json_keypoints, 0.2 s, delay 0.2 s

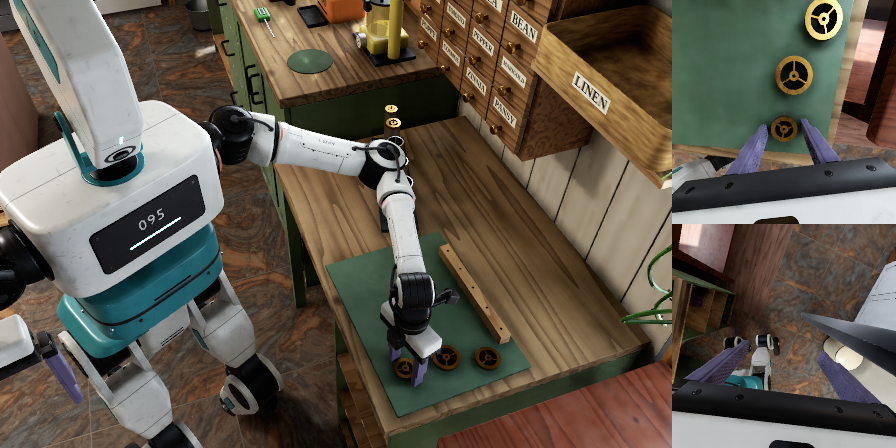R 300 -310 396, -1 0 -100, -22 -97 0, 128. L 491 278 27, 0 0 -100, 98 -20 0, 61. Base. Camera 852 -265 1128, -49 48 -72, 71 70 -2
{"right": {"points": [300.4, -310.2, 516.4, 316.4, -237.9, 396.4, 283.1, -382.1, 396.4]}, "left": {"points": [491.6, 277.6, 146.6, 531.3, 270.0, 26.6, 451.7, 286.0, 26.7]}, "base": [0.0, 0.0, 0.000]}

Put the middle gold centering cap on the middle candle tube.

{"right": {"points": [300.6, -310.1, 516.4, 316.5, -237.9, 396.4, 283.2, -382.1, 396.4]}, "left": {"points": [491.5, 277.6, 146.6, 520.9, 271.9, 26.5, 461.9, 284.1, 26.6]}, "base": [-0.2, 0.0, 0.000]}
